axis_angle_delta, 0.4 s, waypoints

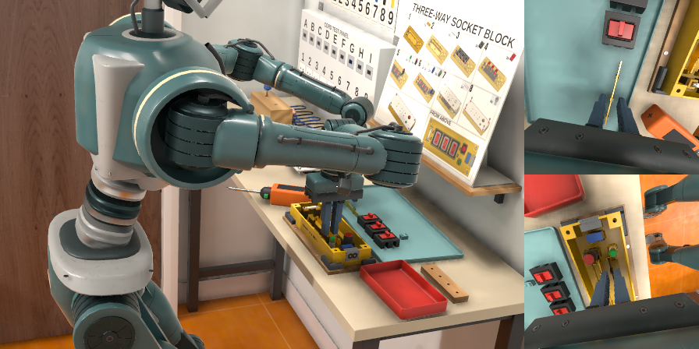R 404 8 47, 0 0 -100, -100 1 0, 10. L 532 181 30, 0 0 -100, -100 6 0, 20. Base. Camera -215 -1203 732, 33 86 -39, 94 -33 6

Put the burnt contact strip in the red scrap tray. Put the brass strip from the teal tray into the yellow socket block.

right position: 0.0 0.0 -1.8; gripper: 1.0
left position: 0.0 0.0 -0.9; rotation: -0.10 -0.99 -0.12 0.1
base: 0.0 0.0 0.0
